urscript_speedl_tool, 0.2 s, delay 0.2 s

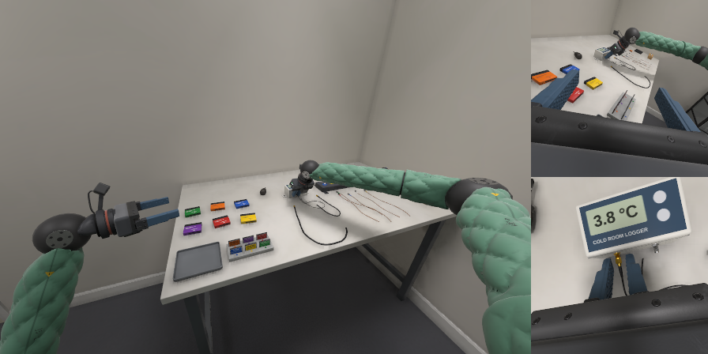R 167 486 851, -17 87 46, 95 2 30, 19. L -282 295 440, 77 8 63, 64 -14 -76, 110. Camera 522, 0 41 91, 100 0 0

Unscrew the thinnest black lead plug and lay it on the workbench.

speedl(in_tool([-0.003, 0.009, -0.004, 1.30, 0.03, 0.75]), a=5) # right
rq_move(210) # right
speedl(in_tool([0.000, -0.003, 0.000, -0.01, 0.00, 0.00]), a=5) # left
rq_move(0) # left
